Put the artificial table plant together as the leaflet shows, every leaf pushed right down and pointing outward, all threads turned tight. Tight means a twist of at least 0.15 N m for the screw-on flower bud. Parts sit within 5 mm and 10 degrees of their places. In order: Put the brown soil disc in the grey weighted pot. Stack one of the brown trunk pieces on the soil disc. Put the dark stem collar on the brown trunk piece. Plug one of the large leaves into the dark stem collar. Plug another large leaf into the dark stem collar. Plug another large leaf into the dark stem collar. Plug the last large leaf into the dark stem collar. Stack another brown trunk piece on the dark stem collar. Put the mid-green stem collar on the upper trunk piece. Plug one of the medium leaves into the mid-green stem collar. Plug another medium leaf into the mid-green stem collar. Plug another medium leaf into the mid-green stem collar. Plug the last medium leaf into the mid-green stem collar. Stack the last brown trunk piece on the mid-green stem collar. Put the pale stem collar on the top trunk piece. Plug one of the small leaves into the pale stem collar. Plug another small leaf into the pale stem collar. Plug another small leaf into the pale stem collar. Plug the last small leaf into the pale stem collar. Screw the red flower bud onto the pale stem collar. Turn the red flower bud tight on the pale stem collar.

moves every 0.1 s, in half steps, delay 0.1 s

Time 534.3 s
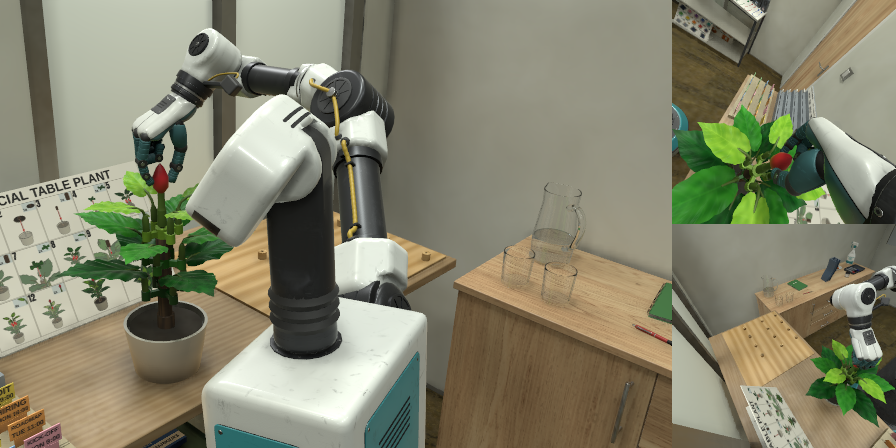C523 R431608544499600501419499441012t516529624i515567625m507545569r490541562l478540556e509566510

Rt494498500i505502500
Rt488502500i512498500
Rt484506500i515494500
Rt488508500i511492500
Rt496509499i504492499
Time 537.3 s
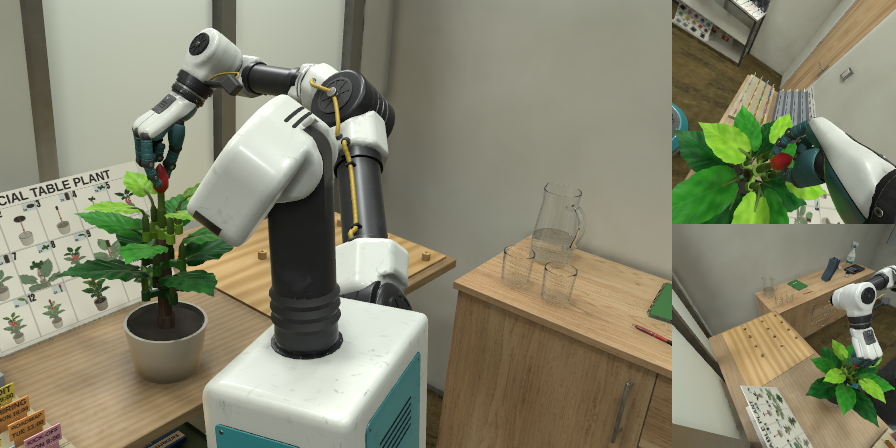C523 R431607544499600501419499441003t501535624i528560625m507545569r490541562l478540556e509566510

Rt511507498i494495497
Rt512508498i494494497
Rt512509497i494493497
Rt511510497i494492497
Rt510511497
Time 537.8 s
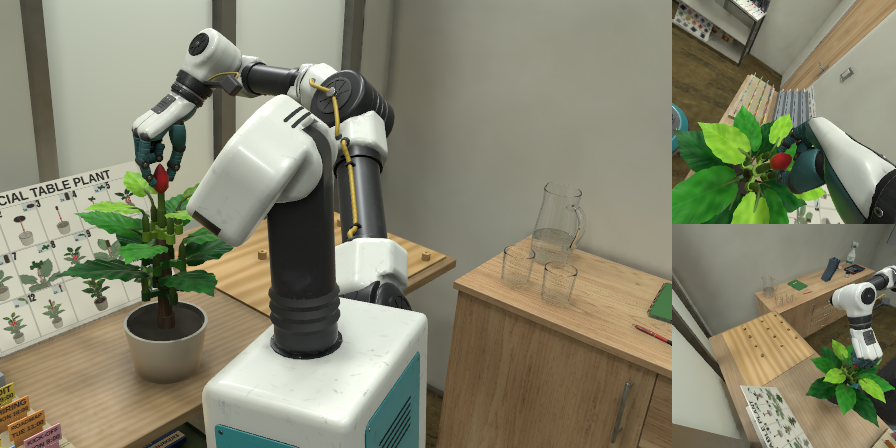C523 R431607544499600501419499441010t510530625i520565625m507545569r490541562l478540556e509566510

hold
Rt503499499i498502500
Rt503496499i499504500
Rt500496499i500504500
Rt493498500i506501500
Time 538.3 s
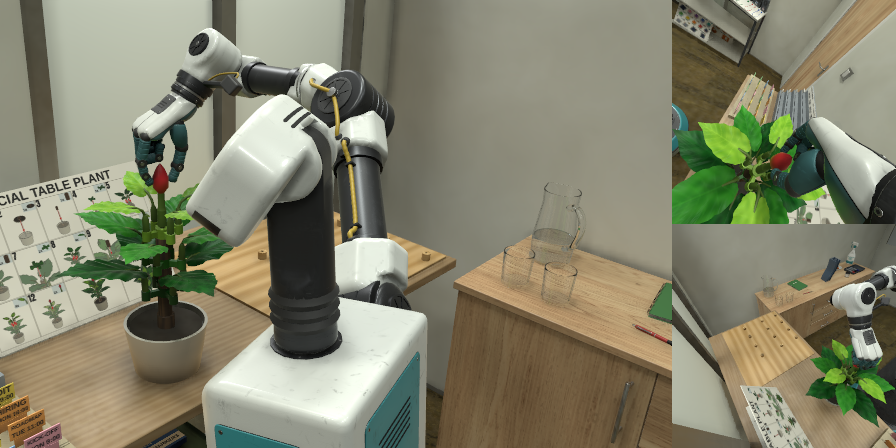C523 R431607544499600501419499441015t516527624i515569625m507545569r490541562l478540556e509566510

Rt486503500i512497500
R501498497t485507500i515493500
Rt490509500i510492500
Rt498509500i502492499
Rt505510499i496491498
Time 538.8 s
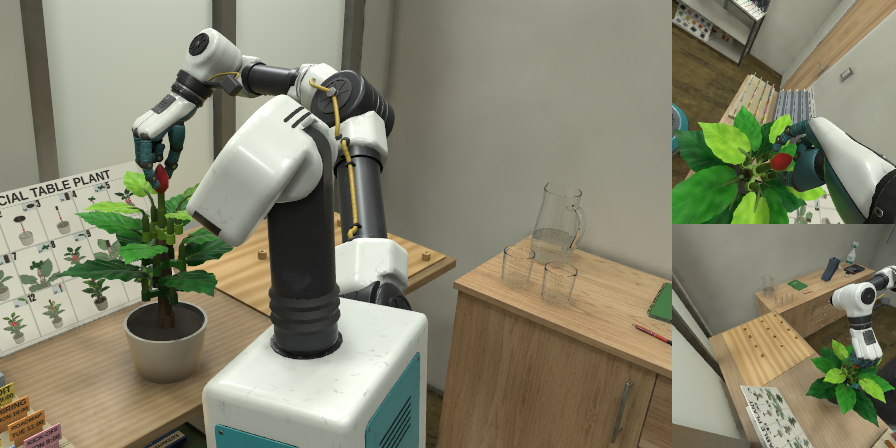C523 R431607544499600501419499441006t499533624i531563625m507545569r490541562l478540556e509566510

Rt508510499i494490497
Rt509507499i495493498
Ri495494498
Rt509505499
Rt510506499i495495498
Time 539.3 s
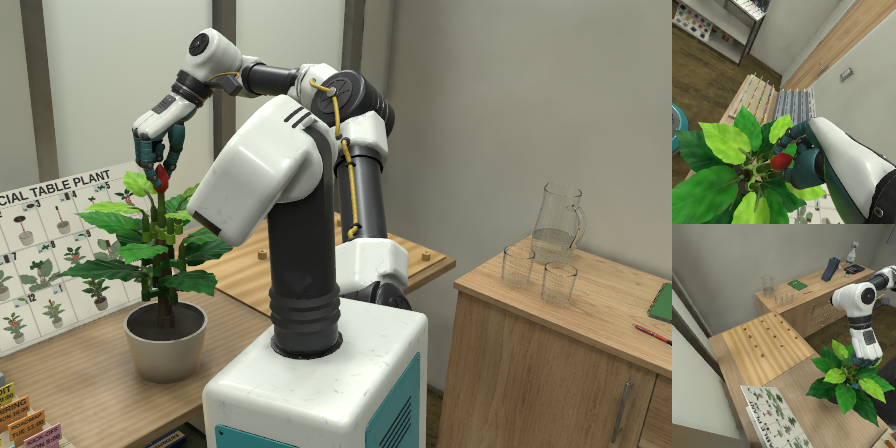C523 R431608544499600501419499441003t503535624i527560625m507545569r490541562l478540556e509566510

Rt511506498i494495497
Rt512507497i493494497
Rt511509497i493492497
Rt510510497
Rt508511497
